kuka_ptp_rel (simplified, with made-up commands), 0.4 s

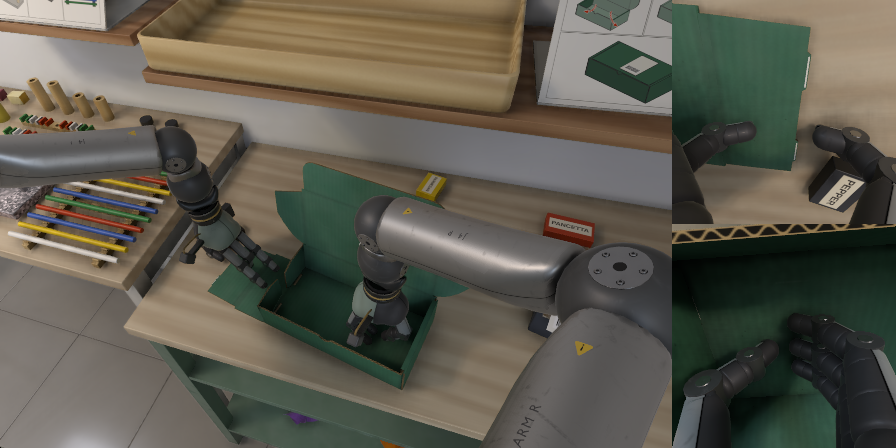R joints 101 24 -116 99 -66 6 81, 524 -113 19, 1 2 -100, 13 99 2, 8, tips 0 -14 142, 23 12 145, 0 12 145, -23 13 145. L joints 97 37 -115 86 -65 12 41, 579 228 12, -1 -11 -99, 15 98 -11, 44, tips 0 32 129, 23 -102 130, 0 -30 131, -23 -99 132. Torso joints 694. Base. Camera 142 -216 763, 61 27 -75, 35 -94 -6

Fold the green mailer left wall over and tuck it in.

R: PTP_REL {A1 -0.02, A2 -0.02, A3 -0.01, A4 -0.07, A5 0.01, A6 0.02, A7 -0.04}
R: GRIP(10.9)
R: SET_thumb({thumb_x 0.0, thumb_y -1.3, thumb_z 0.2})
R: SET_index({index_x 0.0, index_y 1.3, index_z 0.7})
R: SET_middle({middle_x 0.0, middle_y 1.1, middle_z 0.2})
R: SET_ring({ring_x 0.0, ring_y 1.1, ring_z 0.2})
L: PTP_REL {A1 -1.67, A2 -1.41, A3 0.34, A4 -0.39, A5 0.89, A6 -1.13, A7 1.10}
